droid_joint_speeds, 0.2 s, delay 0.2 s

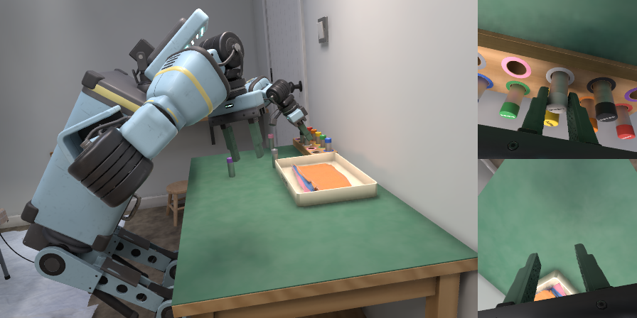R joints 143 79 -72 121 103 -115 -18, 398 -407 986, 14 -7 -99, -87 47 -16, 45. L joints 131 31 -91 85 -109 76 -124, 692 167 865, 48 0 -88, 0 100 1, 24. Torso joints 266. Base. Camera 331 -1109 1178, 7 96 -27, 99 -10 -11

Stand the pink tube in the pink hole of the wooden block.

[0.00, 0.00, 0.00, 0.00, 0.00, 0.00, 0.00, 0.59, 0.02, 0.01, 0.01, 0.03, 0.01, 0.03, 0.01, 0.64, 0.000, 0.000, 0.000, 0.00]
